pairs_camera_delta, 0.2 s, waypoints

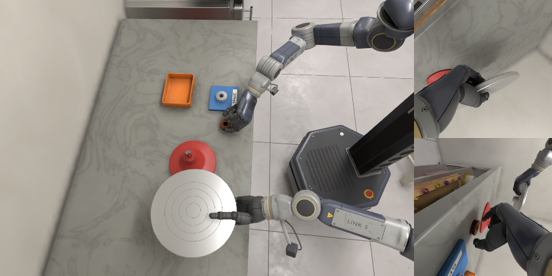R 74 -59 980, -76 33 56, 11 91 -40, 33, tips 15 14 124, 15 80 126, 6 43 74, -10 40 66, -21 39 59. L 16 207 705, -98 -7 -20, 21 -39 -90, 9, tips 15 -36 124, 22 -59 126, 3 -60 125, -12 -59 121, -28 -56 109. Base. Camera 1757, -8 -39 -92

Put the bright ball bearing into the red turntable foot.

R: position x=+0 y=-29 z=-26 rotation rx=+0.1 ry=+0.2 rz=+0.4 grip=+6 thumb thumb_x=+0 thumb_y=-4 thumb_z=+0 index index_x=+1 index_y=+4 index_z=+0 middle middle_x=+0 middle_y=+0 middle_z=+0 ring ring_x=+0 ring_y=+0 ring_z=-1 little little_x=+0 little_y=+0 little_z=+0 | L: position x=+0 y=-1 z=-2 rotation rx=+0.2 ry=-0.6 rz=+0.2 grip=-9 thumb thumb_x=+0 thumb_y=-11 thumb_z=-3 index index_x=-2 index_y=+12 index_z=-4 middle middle_x=+0 middle_y=+4 middle_z=-1 ring ring_x=+0 ring_y=+5 ring_z=-2 little little_x=+0 little_y=+1 little_z=+0 | base forward=+0 left=+0 turn_left=+0.0
